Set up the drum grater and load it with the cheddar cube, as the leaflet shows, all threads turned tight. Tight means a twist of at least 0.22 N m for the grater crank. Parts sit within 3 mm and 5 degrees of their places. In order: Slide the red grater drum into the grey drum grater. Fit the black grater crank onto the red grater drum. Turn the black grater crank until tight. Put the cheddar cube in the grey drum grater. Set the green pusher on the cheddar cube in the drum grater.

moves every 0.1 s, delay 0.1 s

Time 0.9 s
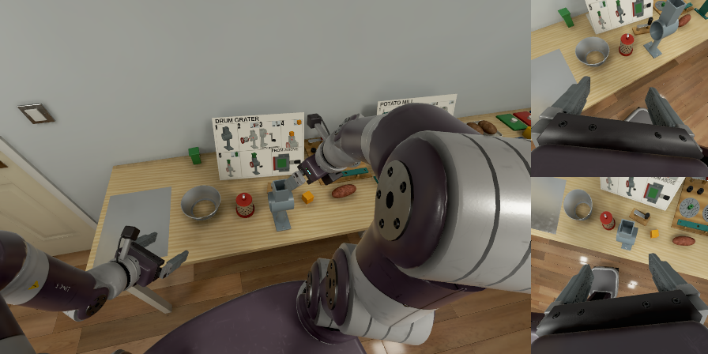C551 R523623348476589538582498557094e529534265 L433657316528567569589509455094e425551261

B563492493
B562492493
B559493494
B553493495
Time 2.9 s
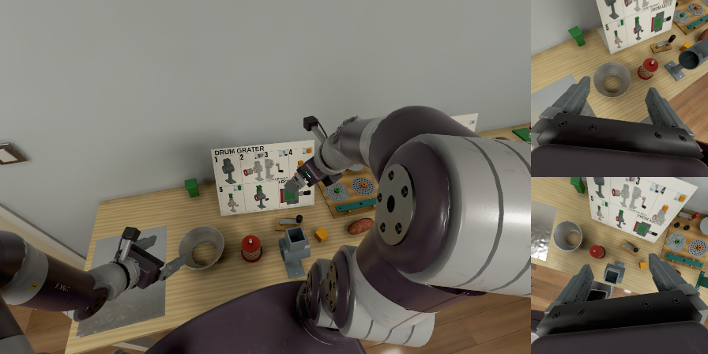C551 R522624347477590538576492565094e529535267 L432660313526572564589508455094e424550264

R486514494508464483500 L484528472476497508500
R486515494509461482500 L481529467474497510500
R487515494509461482500 L480528463472499511500
R487515495509461482500 L479524459471501513500
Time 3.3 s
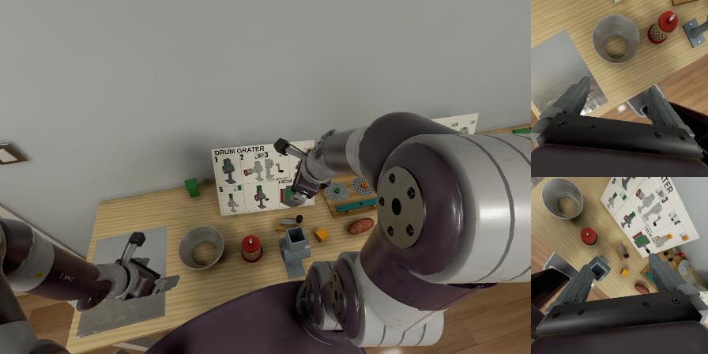C551 R517630345480590538528468591094e530535268 L425672301515592536590503456094e424551267

R487516495509461482500 L478520458472504516500
R489516495509461482500 L476513462476510518500
R490516495509461482500 L475508467479516519500
R490516496509461482500 L473505474483521519500
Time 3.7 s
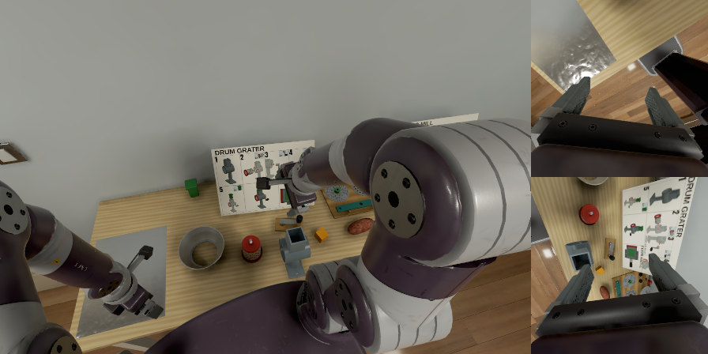C551 R511638343483591539464458583094e530536272 L415680284494600499584505446094e424553274

R491516496508463482500 L473504481487523518500
R493512497506471486500 L478504491492519514500
R494509498505479490500 L484503498496514510500
R496507499504484492500e497501508 L487503500498512507500
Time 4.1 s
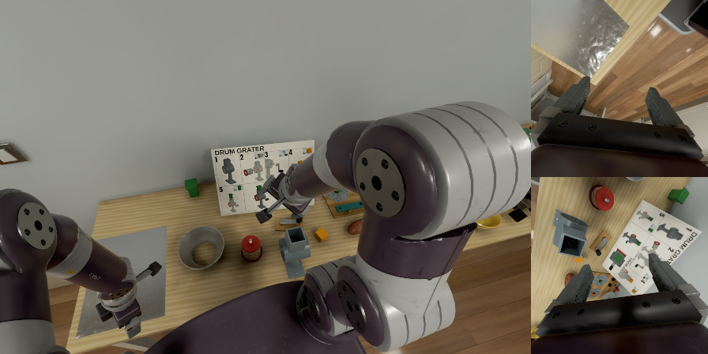C551 R508644342485590541421464550094e529537278 L405682278469594488563511424094e428559274

R496506499503485492500 L488503501499512507500
R496506498503485492500 L489503501499511506500
R497506499503487492500 L491503503500510505500
R498505499503490493500e502512491 L492504506501509503500
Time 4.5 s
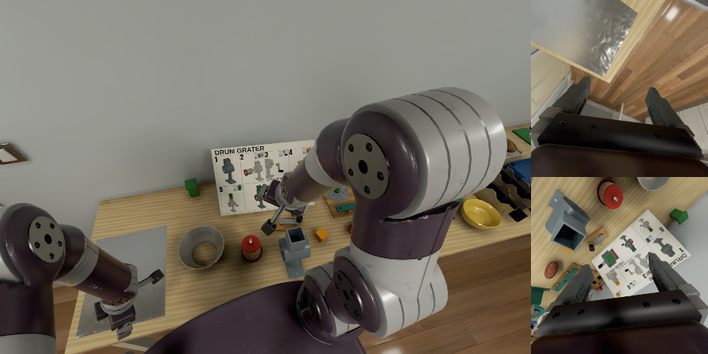C551 R506647342485590542408472528094e527537282 L400684279459591492548515414094e429563272

R498504500503491494500e506516482 L493504508501509503500e499507498
R498504498502490493500 L494504505501509502500e498507499
R498503497502488491500 L494503506502509502500
R497506498502487491500e498503504 L493505507502509503500e497507499
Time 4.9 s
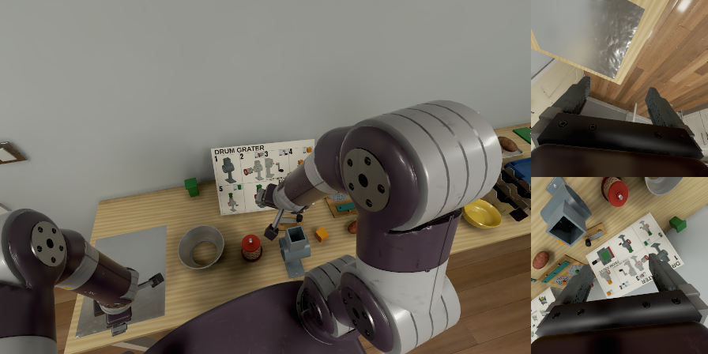C551 R505648342487589544404478516094e527539281 L397685282455589500536518408094e428565271

R498506499502487493500e496501508 L493505509502509503500e496507502
R496509500504480490500e491499516 L491508519505516504500e494511500
R494515500507469484500e483499529 L488511532509525506500e491520498
R492517500509463480500e481505528 L491512541513529506500e487523500
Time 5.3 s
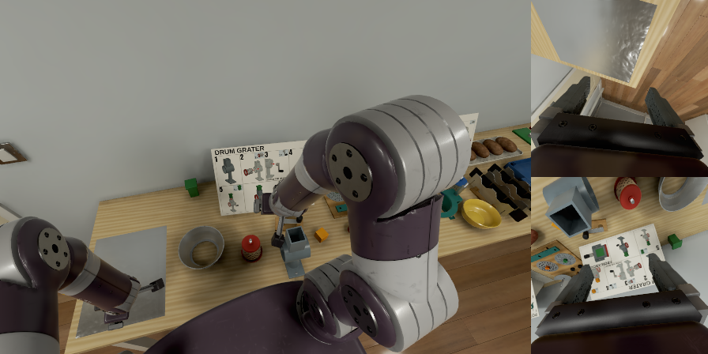C551 R504653342489588546401494488094e525540285 L393689288451586514515524404094e426570271

R491518499509462479500e482510523 L498512545516529504500e482524504
R492518500509462479500 L506510545518529501500e478524506
R493517500508462478500 L514506545520529499500e476525504
R493517500509462478500 L523503541521527496500
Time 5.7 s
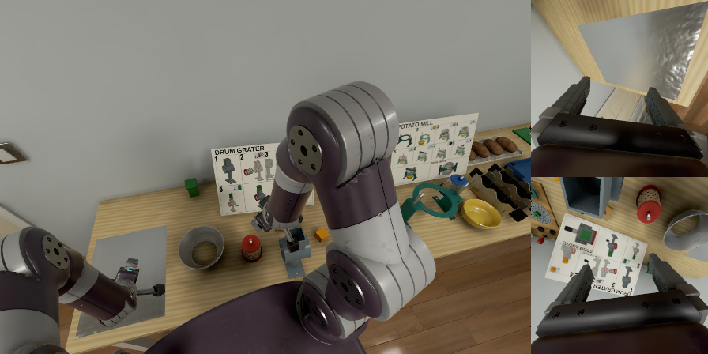C551 R500660342489586551426527438094e517543296 L393694307461576552474545415094e419579273

R492517500509463479500 L531500536521526492500e474526505
R492518500509463478500 L537497529521526489500
R491518499509463478500 L541495521521525487500
R491520496505463478500 L542492513520525485500
